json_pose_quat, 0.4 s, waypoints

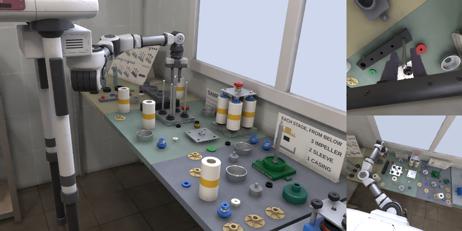R 795 310 150, 1 0 -100, 94 -35 1, 24. Base. Camera -38 -1109 588, 47 80 -36, 87 -49 4
{"arm": {"position": [0.795, 0.310, 0.150], "rotation": [0.002, 0.820, 0.572, 0.002], "gripper": 0.024}, "base": [0.000, 0.000, 0.000]}

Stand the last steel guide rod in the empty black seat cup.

{"arm": {"gripper": 0.006}}
